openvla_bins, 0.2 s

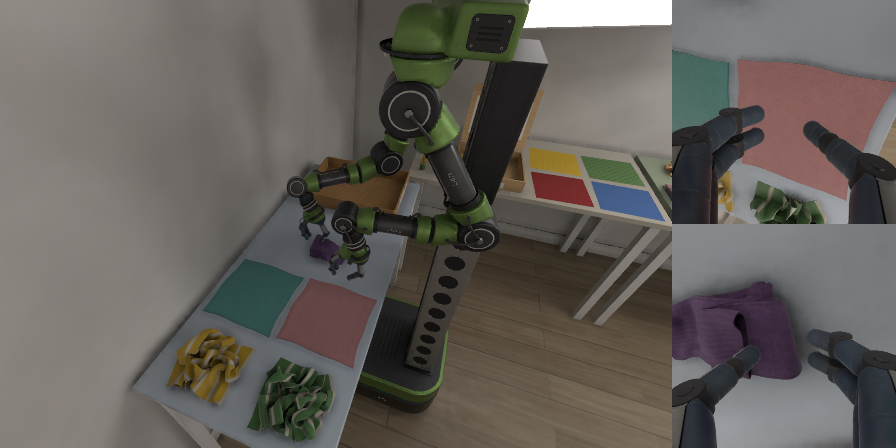R -86 54 1303, -3 76 65, -90 -30 31, 42, tips 0 -30 146, 12 29 147, -12 29 147. L 23 159 1057, -30 64 71, 88 47 -5, 35, tips 0 26 146, 12 -26 146, -12 -25 147. Base. Camera 1760, 0 -75 -66

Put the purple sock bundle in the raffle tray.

126 135 134 123 132 110 85 128 128 128 128 128 128 128 128 128 128 128 128 128 128 128 71 128 128 128 128 128 128 128 128 128 128 128 128
